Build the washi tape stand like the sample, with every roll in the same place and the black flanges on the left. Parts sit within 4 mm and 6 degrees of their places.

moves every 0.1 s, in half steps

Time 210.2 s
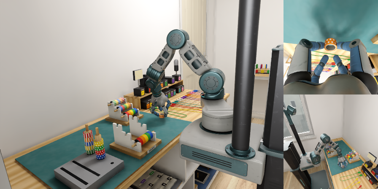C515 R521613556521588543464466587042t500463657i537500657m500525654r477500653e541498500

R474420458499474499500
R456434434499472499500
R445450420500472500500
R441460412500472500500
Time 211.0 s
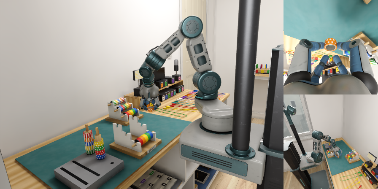C515 R499589524501588547431466564042t500463657i536500657m500524654r477500653e551487483

R440466411500472500500
R437468411499472499500
R437466411500474500500
R437466411500474500500
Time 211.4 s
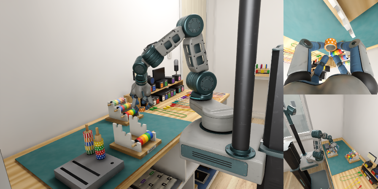C515 R485581505491588546419467549042t500463657i536500657m500524654r477500653e548486479

R440466411500472500500
R440466411500472500500
R438468409500472500500e470508471
R437470411500472500500
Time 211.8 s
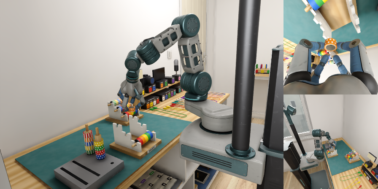C515 R474575488483588544412467533042t500463657i536500657m500524654r477500653e542486474

R440474411500472500500
R437476408500472500500
R434480408500472500500
R437484408500474500500
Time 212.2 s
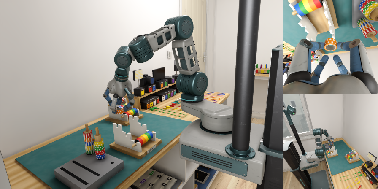C515 R458569466474588539406467512042t500463657i536500657m500524654r478500653e533488466

R437488408500472500500
R436490407500472503500
R438494412500474503500
R444498421499476501500
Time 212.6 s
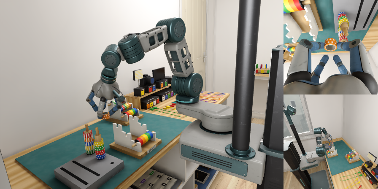C515 R445567446467588533406467494042t500463657i536500657m500524654r478500653e523490456

R456506437500480500500
R474516461500484500500
R489518483499488501500
hold
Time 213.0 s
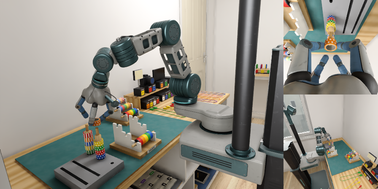C515 R438569437463588529407467482042t500463657i536500657m500524654r478500653e518492451

R500502500
hold
hold
hold
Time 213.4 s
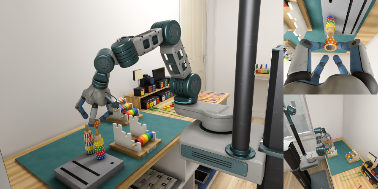C515 R438570437463588528407467482042t500463657i536500657m500524654r478500653e518492451

R501500501
hold
hold
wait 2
R500514500
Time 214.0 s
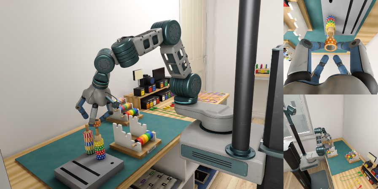C515 R438570437463588528407467482042t500463657i536500657m500524654r478500653e519492451

R500530500
R501544501
R501550501
R501548501
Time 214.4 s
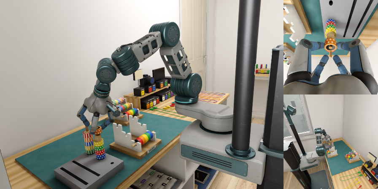C515 R438579437463588529407467482042t500463657i536500657m500524654r478500653e517494450

R500540500500500500500
R500534500e494516494
R500528500e497518497
R500518500e500512500
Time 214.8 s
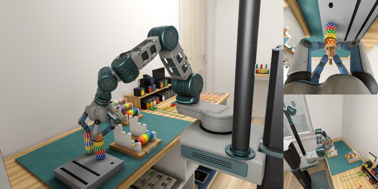C515 R438586437463588529407467482042t500463657i536500657m500524654r478500653e516497449

Re496500498
hold
hold
Rt500505499i492499498
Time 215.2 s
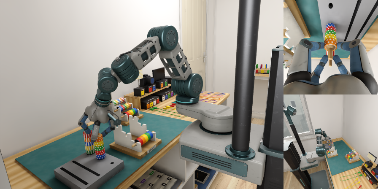C515 R438587437463588529407467482042t500463657i536500657m500524654r478500653e515497449

Rt500502500i497500499
R500500500t500499500i501500500m500501500r499500500
Rt500497500i503500500m500503500r497500500
Rt500495500i505500500m500506501r494500501
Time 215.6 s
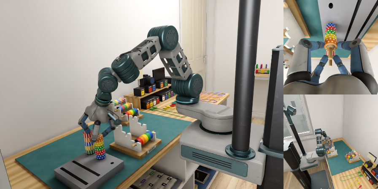C515 R438587437463588529407467482044t500461657i539500657m500525654r477500653e515497449

Rt500494500i506500500m500513502r486500503
Rt500494500i506500500m500514503r485500503
Rt500499500i501500500m500512502r487500503
R500496500m500507502r492500502
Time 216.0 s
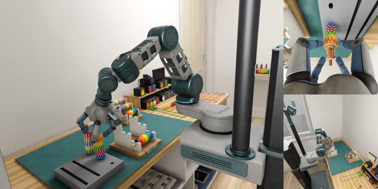C515 R438587437463588529407467482065t500456657i544500657m500539656r461500657e515497449

R500486500501500501500m500504501r495500501
R500476500503500503500
R501472499507500510500
R501474499514500517500m500501500
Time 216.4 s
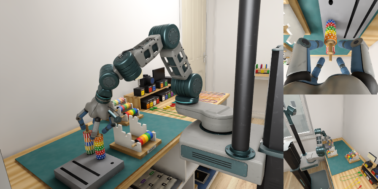C515 R438582437458585532409463481066t500457657i543500657m500542657r458500657e517496449

R506478497519500523500
R506482494521500525500
R509490492519502526500
R512500492518502524500
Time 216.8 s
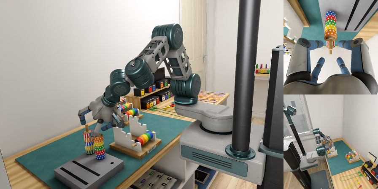C515 R439578436445572543417450475067t500457657i543500657m500542657r458500657e519496443

R512506492515500519500
R507508496511500512500
R503506497506500506500
hold
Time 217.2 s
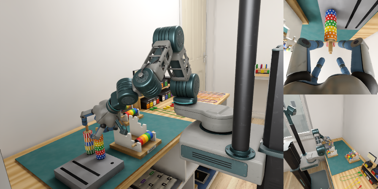C515 R441579435439564547421446472067t500457657i543500657m500542657r458500657e520499437

hold
hold
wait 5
R503498500t500511500i489500500m500489500r511500500
hold
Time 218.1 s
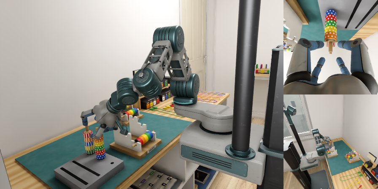C515 R441579435439564547421446472057t500462657i539500657m500538657r462500657e520499437

Rt500511500i489500500m500488500r511500500
R500498500t500511500i489500500m500488500r512500500
Rt500511500i489500500m500488500r511500500
Rt500511500i489500500m500488500r512500500
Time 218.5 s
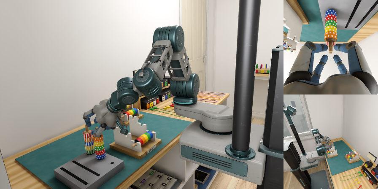C515 R441579435439564547421446472029t500476657i526500657m500524657r475500657e520498437

Rt500512500i489500500m500488500r512500500
Rt500507500i489500500m500495500r510500500
Rt500499500i501500500m500495500r505500500
Rt500506497i492500496m500493497r506500497
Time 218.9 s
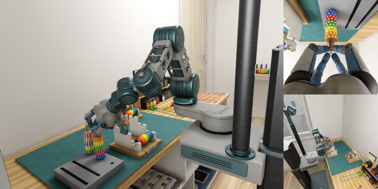C515 R441579435439564547421446472016t500481658i521500658m500516658r485500657e520498437

Rt500518490i476500485m500477486r521500486
Rt500527484i462500474m500466474r533500474
Rt500528482i459500470m500467472r533500473
Rm500469474
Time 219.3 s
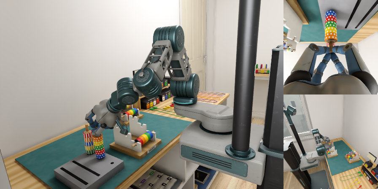C515 R441579435439564547421446472004t500485656i518500657m500508653r492500653e520499437

Rt500526483i461500471
hold
R501500501
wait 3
R500482500
R501464501
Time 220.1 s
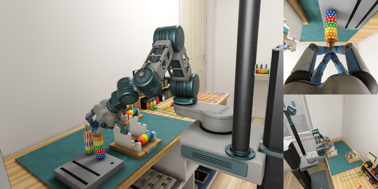C515 R441578435439564547421446472004t500485656i518500657m500508653r492500653e520498438

R501454501
R501450501499502501500
R501456501492506500500
R506468506484510498500
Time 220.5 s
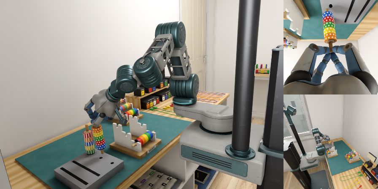C515 R441568435440565546420445475004t500486656i518500657m500508653r492500653e522494441

R517484520476516498500
R526496533470520498500
R533502540469520496500
R534508542468520495500
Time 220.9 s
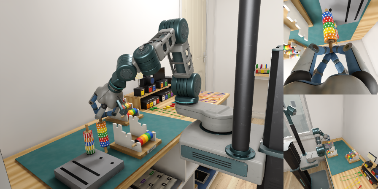C515 R446567441447575540418444496003t500486656i518500657m500508653r492500653e528491452

R534510542468520495500t500524485i460500470
R534510542468520498500
R534508539468520498500
R534508539468520495500
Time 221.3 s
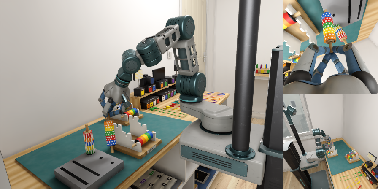C515 R453569448453583530418446518003t500486656i518500657m500508653r492500653e537488465

R532508539468520495500
R532510539469520496500
R532510539469520496500
R532508539466520496500i460501469
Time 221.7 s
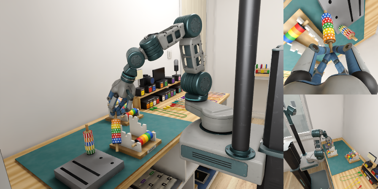C515 R461572457459590515422457545003t500486655i519500657m500508653r492500653e547486475

R530508537466520496500
R533508538466520496500
R533508538469520496500
R532510539469520496500i459501468
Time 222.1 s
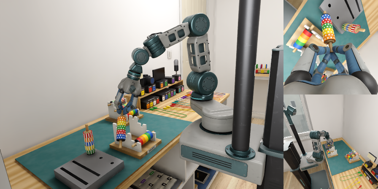C515 R468574464462592499429472565003t500486655i519500657m500508653r492500653e557485481

R530510537466520496500
R532510539466520496500
R533510538468520498500
R533512538468520498500
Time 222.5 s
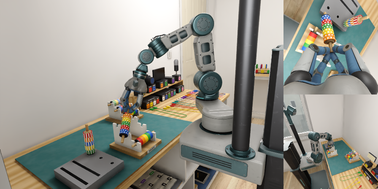C515 R474576472463591483440490579003t500486655i519500657m500508653r492500653e563485484

R533510538468520498500t500523486i459501468
R533512540468520495500i459501468
R536512540468518495500i459501468
R534512542468518498500i459502468
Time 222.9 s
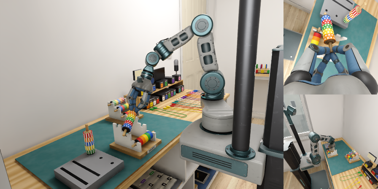C515 R481578479461587470451508587003t500486655i519500657m500508653r492500653e566486488

R536512540468520498500i459502468
R536514540468520498500i459502468
R532520536468520498500i459502467e499522548
R526526530469520496500i459502467
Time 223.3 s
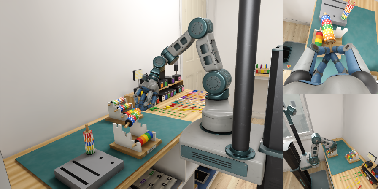C515 R489582488457578455466532588003t500486655i519500657m500508653r492500653e566489496

R521532522469520496500t501522486i459502467
R512534513470518498500t501522486i459502467
R507530507479514498500t501522486i459502467
R504520504486508500500t501522486i459502467
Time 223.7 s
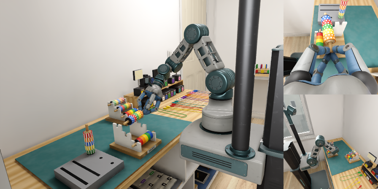C515 R492588491452569446478550584003t500486655i518500657m500508653r492500653e563494506

R500510500i459502467
R500504500497502500500t501522487i459502467
Rt501522487i459502467
Rt501522487i458502467
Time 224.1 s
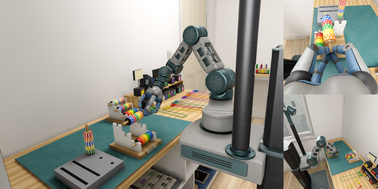C515 R492589491451567445479553582003t500486656i518500657m500508653r492500653e562495508

Rt501522487i458502467
Rt501522487i458502467
Rt501522487i458503467
Rt501522487i458503466
Rt501522487i458503466
Rt501522487i458503466
Rt501522487i458503466
Rt501522487i458503466
R500502500t501522487i458503466
R501514499501504499500t501522487i458503466
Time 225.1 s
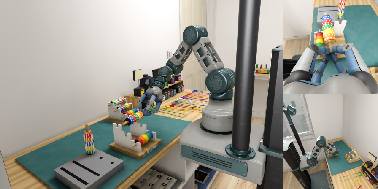C515 R492590491451567445480553583003t500486656i518500657m500508653r492500653e562495508

R502530496503510497500t501522487i458503466
R503538494503510497500t501522487i458503466
R502540496504508499500t501522487i458503466
R501538499t501522487i458503466
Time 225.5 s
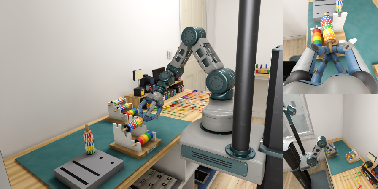C515 R492598490448569450486551585003t500486656i518500657m500508653r492500653e561496508

R500532500t501522487i458503465
R500526500t501522487i458503465
R500522500t501521487i458503465
R500520500t501521487i458503465
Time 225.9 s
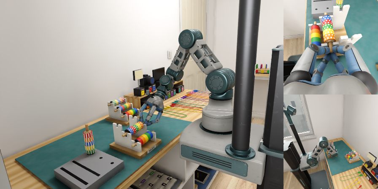C515 R492604490448570450486551585003t500486656i518500657m500508653r492500653e557499510

R501516501t501521487i458503465
R501508501t501521487i458503465
R503502503t501521487i458504465
Rt501521488i458504465
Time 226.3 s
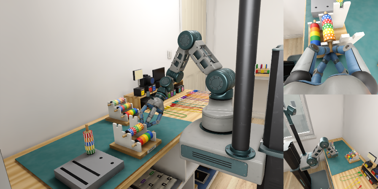C515 R492605491448570450486550585003t500486656i518500657m500508653r492500653e556501512

Rt501521488i458504465
Rt501521488i458504465
Rt501521488i458504465
Rt501516491i466503475m500476482r524500482
Rt500506498i487501494m500491495r509500495
Rt500499500i501500500m500501500r499500500
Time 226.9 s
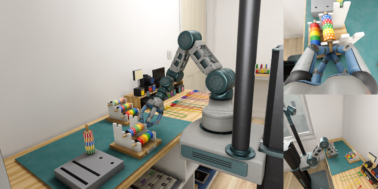C515 R492605491448570450486551585005t500485656i520500657m500509654r491500654e557501512

Rt500497500i503500500m500503500r497500500
Rt500496499i503500499m500503499r497500499
Rt500498499m500502499r498500499
hold
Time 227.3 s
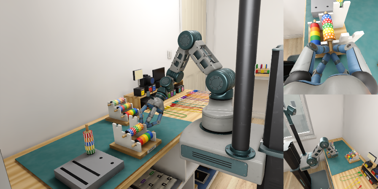C515 R492605491448569450486551585013t500481656i523500657m500513654r487500654e557501512

hold
Ri498500500
hold
R503500503
R510496513
R519488523
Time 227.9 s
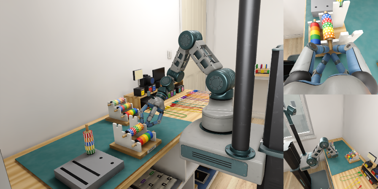C515 R494605492448569450486551585013t500481656i522500657m500513654r487500653e557501512

R515470519507496499500
R507448510516490499500t500499501m500503501r497500501
R500424500524484499500t500498501i501500500m500506502r494500502
R500406497530482499500t500497501m500507503r493500503
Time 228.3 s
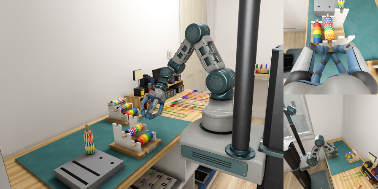C515 R495595495451575454481542589016t500480656i521500657m500515654r484500654e565493504

R500396497531480498500t500498501m500506503r494500503
R499394499533478499500m500504502r496500502
R496396498534478498500m500503501
R497396497534478498500r498500501
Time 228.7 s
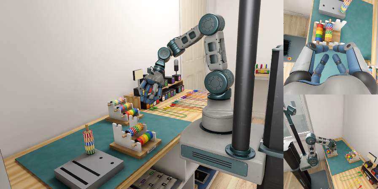C515 R496570495459586469465517592024t500478657i522500657m500522657r479500657e577485488

R496396496533478499500
R493402496533478499500t500499500
R476422484533480497500
R457444469533480497500
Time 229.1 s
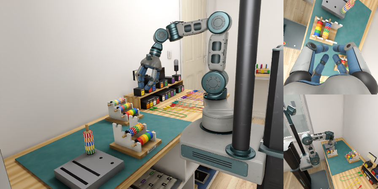C515 R494553493463591482453498588026t500477657i522500657m500522657r478500657e583484481

R433470453533478499500
R421490443533478499500
R414502436534480498500
R412506434535480499500
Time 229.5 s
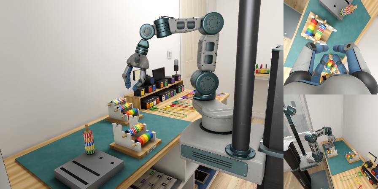C515 R479549483466594499440479577026t500477657i522500657m500522657r478500658e573485484

R412508434534478501500
R415508434534478501500
R414510436535480499500
R414512436537480501500e384512434
